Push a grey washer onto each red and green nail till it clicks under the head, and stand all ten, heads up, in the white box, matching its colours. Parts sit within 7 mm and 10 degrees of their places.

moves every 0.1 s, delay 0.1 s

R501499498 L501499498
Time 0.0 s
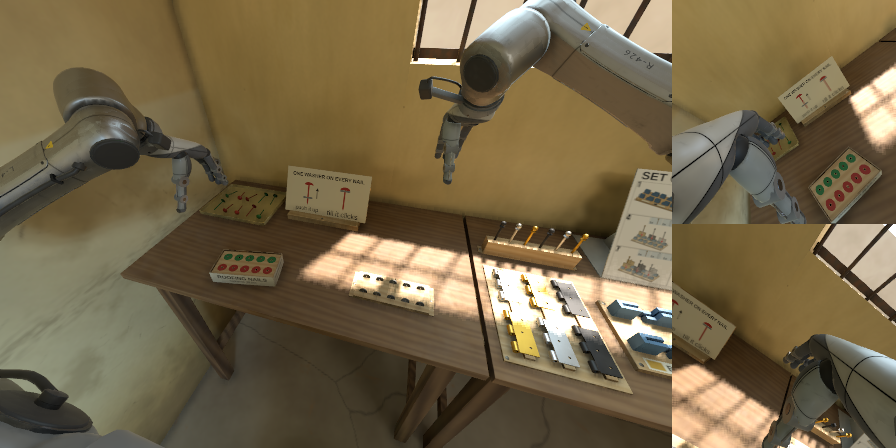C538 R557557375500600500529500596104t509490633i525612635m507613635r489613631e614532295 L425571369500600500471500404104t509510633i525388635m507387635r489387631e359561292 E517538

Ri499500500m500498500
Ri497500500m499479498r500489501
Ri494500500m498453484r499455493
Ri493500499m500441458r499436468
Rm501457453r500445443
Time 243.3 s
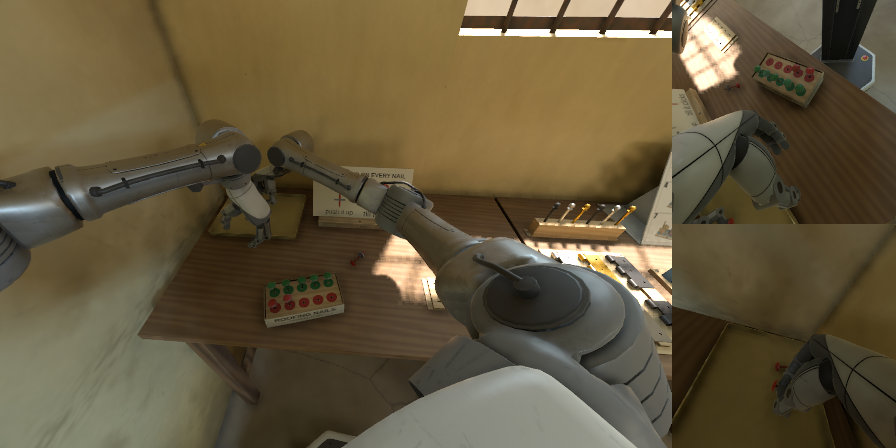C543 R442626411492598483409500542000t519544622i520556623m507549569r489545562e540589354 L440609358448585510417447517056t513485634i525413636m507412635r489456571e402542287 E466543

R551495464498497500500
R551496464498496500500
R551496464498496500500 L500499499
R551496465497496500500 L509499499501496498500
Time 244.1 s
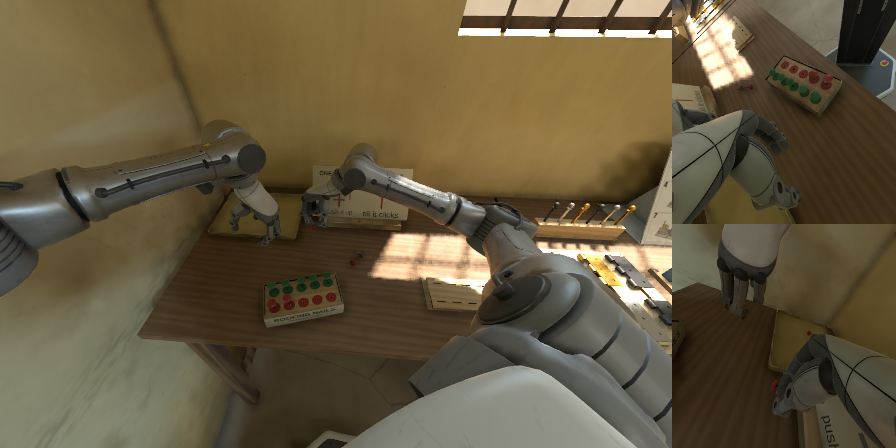C543 R487623381492598480406500534000t519544622i520556623m507549569r489545562e590591340 L448609359452588505412452505057t513486634i526412636m507412635r489456571e403544288 E466543

R552498466498496500500 L559501500506474486500e510508505
R551498466497496500500e547475469 L559506499506474486500e511511505
R552499466497496499500e545471465 L558510499506474486500
R552498466498497499500e541472461 L559515499506474486500
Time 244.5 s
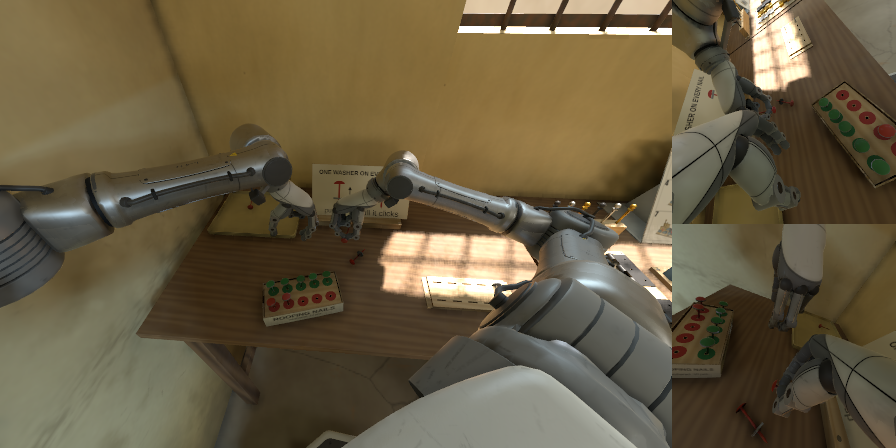C543 R508622366493597477404500529000t519544622i520556623m507549569r489545562e611582327 L473609359469595497410469469057t513486634i525412636m507412635r489456571e407546290 E466543

R551500465498497500500e538478457 L559522498506474486500
R552500465498496500500e534483454 L559526497506475486500
R552500466498496500500e529490451 L556526497506476487500e526546501
R552500466498496500500e525496448 L544521498505481490500
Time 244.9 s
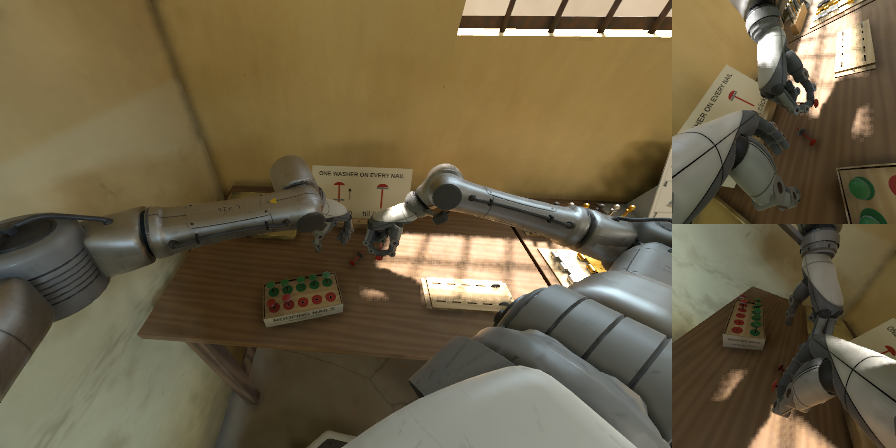C543 R527623354493597476403500525000t519544622i520556623m507549569r489545562e628573308 L496617359486599496422486439057t513486634i525412636m507412635r489456571e415558292 E466543

R552500466498496499500 L529514498504488493500
R552501466498496499500 L514507498503494496500
R552501465498496499500
R552502465498497500500
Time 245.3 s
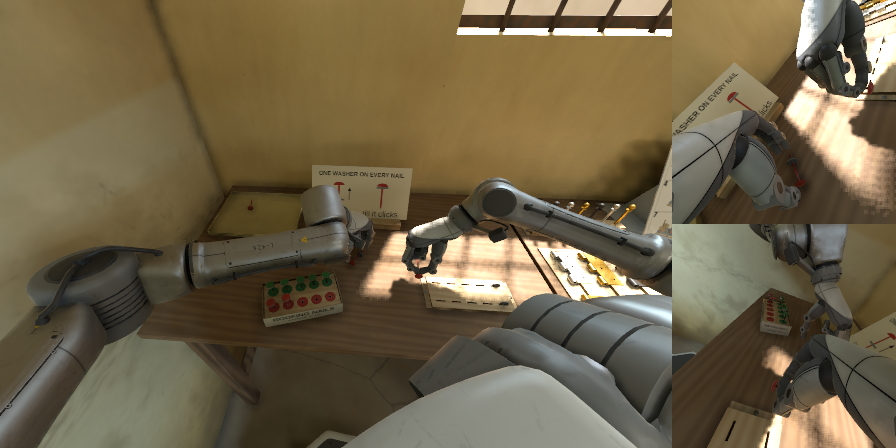C543 R552623339494596474402500520000t519544622i520556623m507549569r489545562e637572284 L513625359500600500438500421057t513486634i525412636m507412635r489456571e421570292 E466543

R552502466498497500500
R553503466498496499500e499512448 L500499499500500500500
R553503465498496499500e491527449
R551503466498496500500e486532454
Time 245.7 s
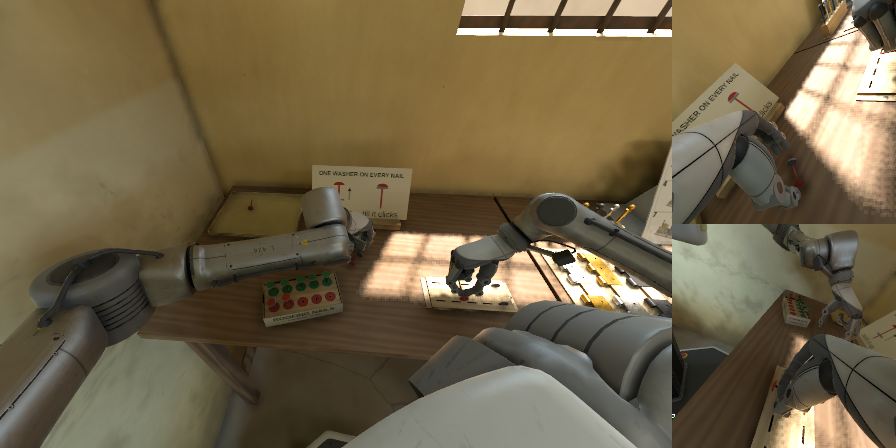C543 R574624324495596472401500515000t519544622i520556623m507549569r489545562e640574260 L513625359500600500439500421057t513486634i525412636m507412635r489456571e422571292 E466543

R548504467498497500500e487521462
R537506475498497499500e493507474
R525508483t500505498i500498499r500501500
R513509491
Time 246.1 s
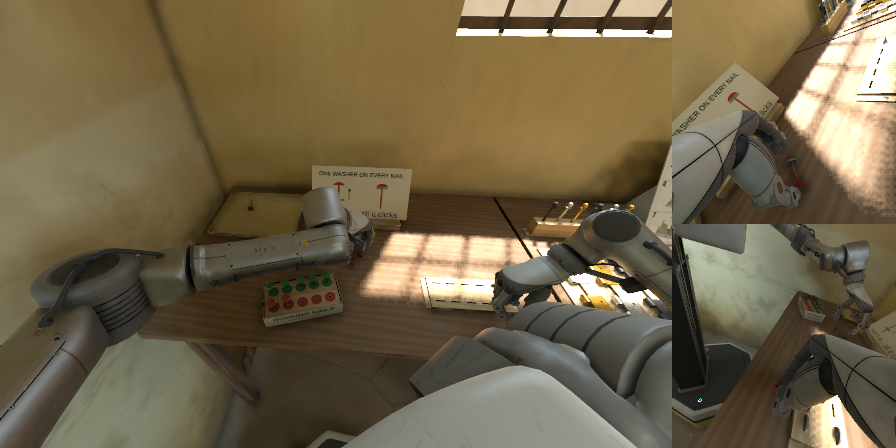C543 R592626313495596471401499512000t519544622i520556623m507549569r489545562e635584242 L513625359500600500439500421057t513486634i525412636m507412635r489456571e421571292 E466543

R504508496
R501504499
hold
hold
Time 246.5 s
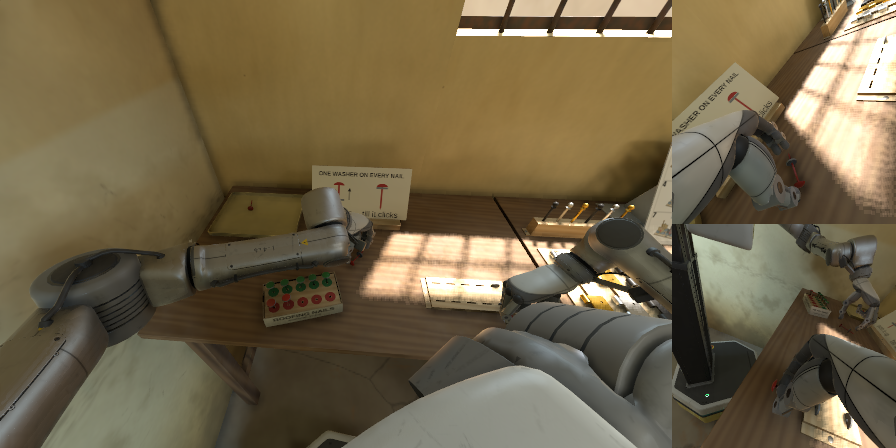C543 R596630310497595470401500510000t519545622i520557623m507549569r489546562e634584240 L513626359500600500439500421057t513486634i525412636m507412635r489456571e422571292 E466543

hold
R499501499 L499503499
R500504500 L498507498
R500504502 L498511498
R500502503 L499513498e502500501
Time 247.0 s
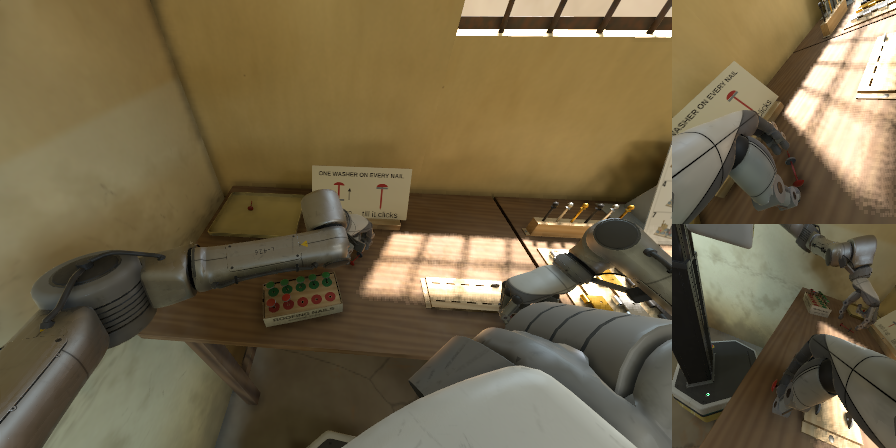C543 R597631310497595469401500510000t519545622i520557623m507549569r489546562e634585241 L512627359500600500439500421057t513486634i525412636m507412635r489456571e422572292 E466543

R500500504 L500510498e502492503
R500499505 L499505499e502492503
R500499505 L499502499e502497501
R500499504 Le502499501
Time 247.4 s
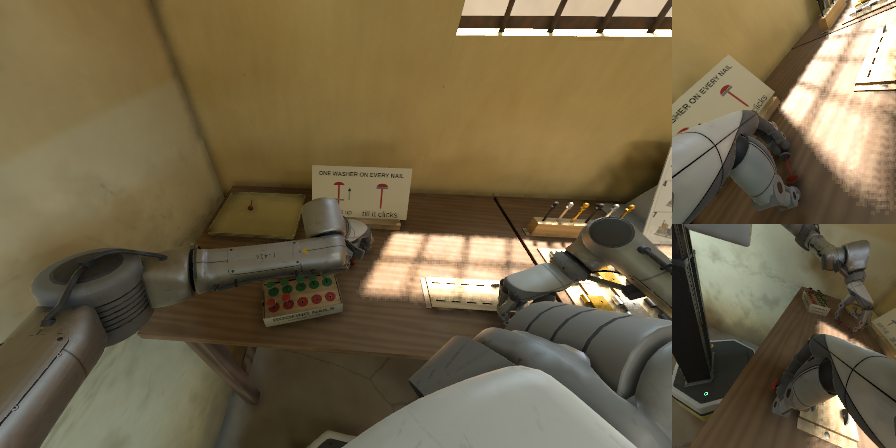C543 R597631312497595470401500510000t519545622i520557623m507549569r489546562e634585243 L512631359500600500439500421057t513486634i525412636m507412635r489456571e421570292 E466543

R500499503
hold
R500499500
hold
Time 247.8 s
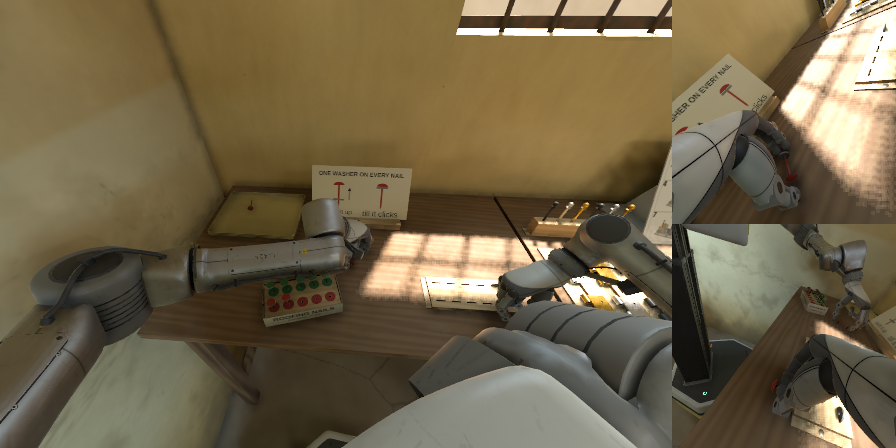C543 R597631314497595469401500510000t519545622i520557623m507549569r489546562e634585244 L512632359500600500439500421057t513486634i525412636m507412635r489456571e421570292 E466543

hold
hold
hold
hold
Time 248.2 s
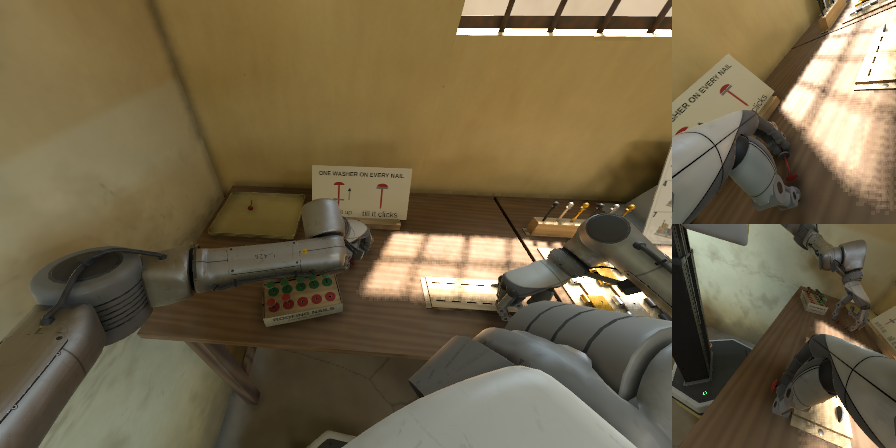C543 R597631314497595470401500510000t519545622i520557623m507549569r489546562e634585245 L512632359500600500439500421057t513486634i525412636m507412635r489456571e421570292 E466543

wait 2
L500499499500499500500t501496500i500503500m500504500
L500499499500498500500t501495500i500505500m500505500
Lt501495500m500505500
Lt501496500i500505500m500505500
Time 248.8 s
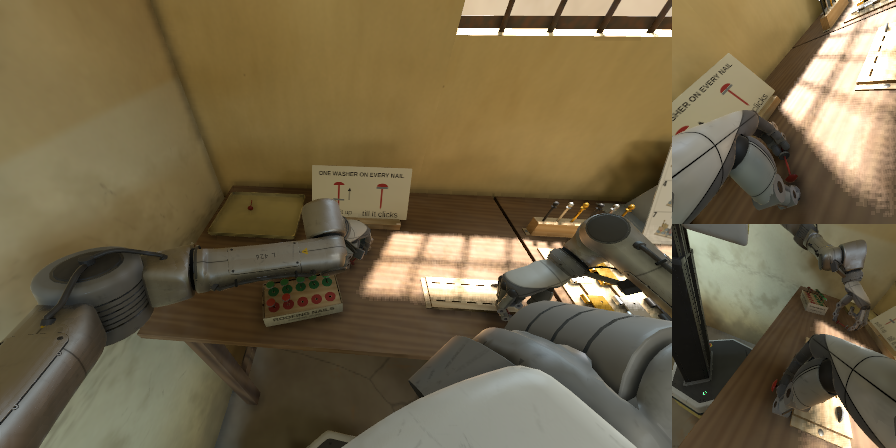C543 R597631314497595470401500510000t519545622i520557623m507549569r489546562e634585245 L512632359500600500440500420052t513483634i525415636m507416635r489456571e422570292 E466543

Lt501496500i500505500m500505500
L500499499i500506500m500505500
Lt501497500i500506500m500505500
R500499500 Lt501496500i500506500m500505500
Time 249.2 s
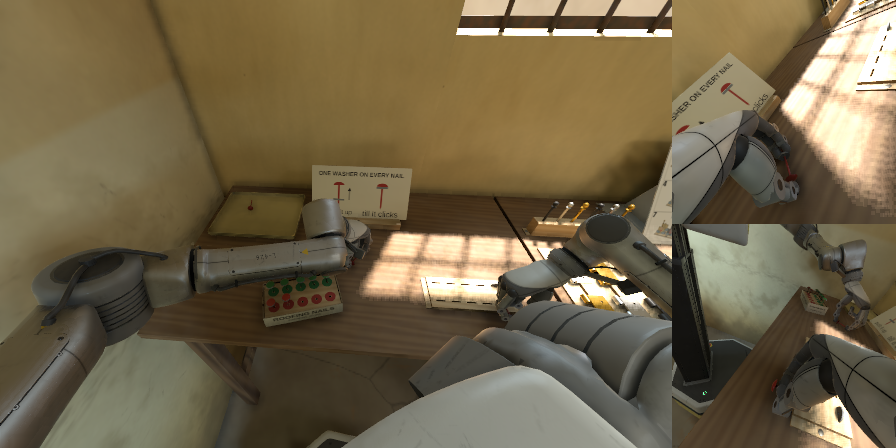C543 R597631314497595470401500510000t519545622i520557623m507549569r489546562e634585245 L512632359500600500440500420041t514479634i525421636m507422635r489456571e422570292 E466543

R500499501 Li500506500m500505500
R500500502 Lt501496500i500506500m500505500
R500500505 Lt501496500i500506500m500505500
R500499507 Li500506500m500505500
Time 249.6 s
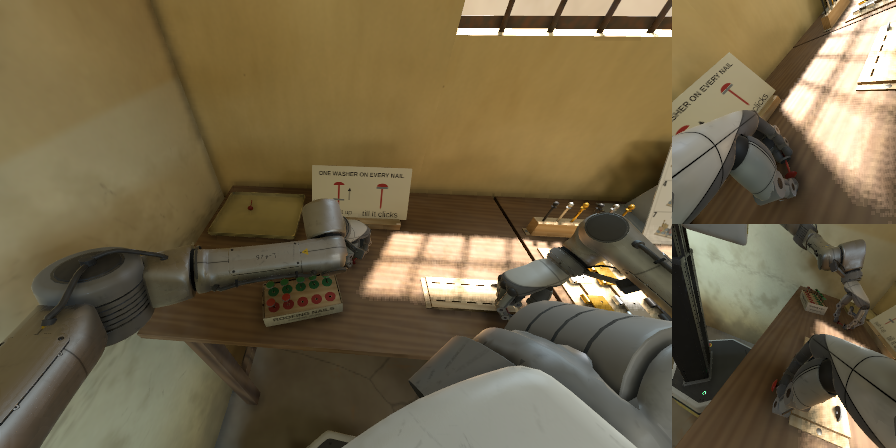C543 R597632315497595470401500510000t519545622i520557623m507549569r489546562e635585245 L512632359500600500440500420031t514475634i526428636m507428635r489456571e422570292 E466543

R500499507 Lt501496500i500506500m500505500
R500499505500500500500 Lt501496500i500506500m500505500
Lt501496500i500506500m500505500
R500497500500500500500 Lt501496501i500506500m500505500
